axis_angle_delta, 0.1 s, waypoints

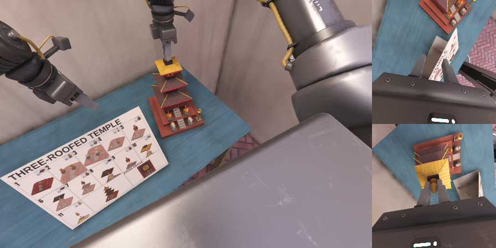R 635 -221 326, 1 0 -100, -100 9 -1, 17. L 511 81 352, 12 -29 -95, -92 -40 0, 40. Base. Camera 110 -31 717, 47 -24 -85, -46 -89 0

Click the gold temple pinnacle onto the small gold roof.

right position: 0.0 -0.1 -0.2; rotation: -0.07 0.60 0.79 0.5; gripper: 2.8
left position: 0.1 0.0 -0.1; rotation: 0.99 -0.13 0.02 0.5
base: 0.0 0.0 0.0
